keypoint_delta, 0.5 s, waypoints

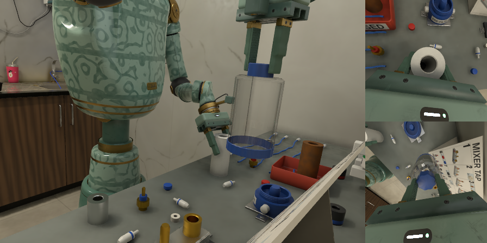R 138 -3 455, -1 100 0, 55 0 -84, 44. L 150 260 759, 36 78 -51, -81 -1 -59, 57. Base. Camera 1144, 2 23 97, 100 -8 0

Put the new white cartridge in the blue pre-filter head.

R500499500505501492495501508 L501467499502500502495500496
